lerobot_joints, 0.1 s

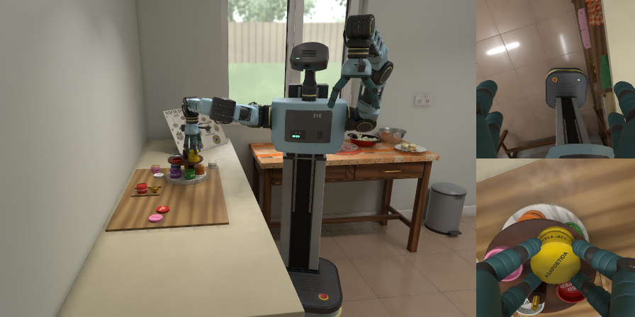R joints 104 14 80 130 76 86 35, 89 -528 162, 1 0 -100, 100 -1 1, 27, tips 21 -20 129, 19 23 130, -19 22 130, -19 -22 130. L joints 145 2 -139 41 -25 111 -64, 498 114 454, 0 0 -100, 0 -100 0, 112, tips 19 66 131, 19 -66 131, -19 -66 131, -19 66 131. Torso joints 642. Base. Camera 1590 -65 605, -94 -16 -30, -16 99 0
{"right_j1.pos": 104.0, "right_j2.pos": 14.3, "right_j3.pos": 80.2, "right_j4.pos": 130.5, "right_j5.pos": 76.0, "right_j6.pos": 86.2, "right_j7.pos": 35.2, "right_grip.pos": 24, "right_thumb_x.pos": 21.2, "right_thumb_y.pos": -20.4, "right_thumb_z.pos": 129.1, "right_index_x.pos": 18.6, "right_index_y.pos": 22.9, "right_index_z.pos": 130.0, "right_middle_x.pos": -18.6, "right_middle_y.pos": 22.4, "right_middle_z.pos": 129.9, "right_ring_x.pos": -18.6, "right_ring_y.pos": -22.2, "right_ring_z.pos": 130.3, "left_j1.pos": 145.4, "left_j2.pos": 1.7, "left_j3.pos": -138.5, "left_j4.pos": 40.9, "left_j5.pos": -25.0, "left_j6.pos": 110.7, "left_j7.pos": -64.0, "left_grip.pos": 100, "left_thumb_x.pos": 18.6, "left_thumb_y.pos": 66.1, "left_thumb_z.pos": 131.0, "left_index_x.pos": 18.6, "left_index_y.pos": -66.1, "left_index_z.pos": 131.0, "left_middle_x.pos": -18.6, "left_middle_y.pos": -66.1, "left_middle_z.pos": 131.0, "left_ring_x.pos": -18.6, "left_ring_y.pos": 66.1, "left_ring_z.pos": 131.0, "t1.pos": 641.9, "forward.pos": 0.0, "left.pos": 0.0, "turn_left.pos": 0.0}

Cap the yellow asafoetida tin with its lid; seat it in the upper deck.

{"right_j1.pos": 103.7, "right_j2.pos": 14.6, "right_j3.pos": 81.7, "right_j4.pos": 130.7, "right_j5.pos": 77.2, "right_j6.pos": 85.2, "right_j7.pos": 34.9, "right_grip.pos": 11, "right_thumb_x.pos": 18.8, "right_thumb_y.pos": 14.6, "right_thumb_z.pos": 107.8, "right_index_x.pos": 18.6, "right_index_y.pos": -27.3, "right_index_z.pos": 90.0, "right_middle_x.pos": -18.6, "right_middle_y.pos": -27.4, "right_middle_z.pos": 90.0, "right_ring_x.pos": -15.6, "right_ring_y.pos": 28.2, "right_ring_z.pos": 90.3, "left_j1.pos": 145.4, "left_j2.pos": 1.7, "left_j3.pos": -138.5, "left_j4.pos": 40.9, "left_j5.pos": -25.0, "left_j6.pos": 110.7, "left_j7.pos": -63.9, "left_grip.pos": 100, "left_thumb_x.pos": 18.6, "left_thumb_y.pos": 66.1, "left_thumb_z.pos": 131.0, "left_index_x.pos": 18.6, "left_index_y.pos": -66.1, "left_index_z.pos": 131.0, "left_middle_x.pos": -18.6, "left_middle_y.pos": -66.1, "left_middle_z.pos": 131.0, "left_ring_x.pos": -18.6, "left_ring_y.pos": 66.1, "left_ring_z.pos": 131.0, "t1.pos": 642.0, "forward.pos": -0.2, "left.pos": 0.0, "turn_left.pos": 0.0}
